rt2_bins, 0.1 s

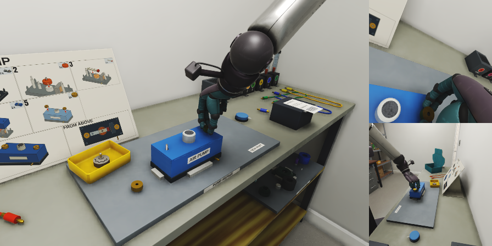R 520 156 97, 0 1 -100, 99 -14 0, 19, tips 15 28 124, 23 61 125, 6 64 125, -10 41 61, -22 40 55. Camera 72 455 369, 80 -41 -45, -43 -90 5

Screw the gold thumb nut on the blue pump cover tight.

0 128 128 128 128 128 86 245 128 128 128 128 128 128 128 128 128 128 128 128 128 128 128
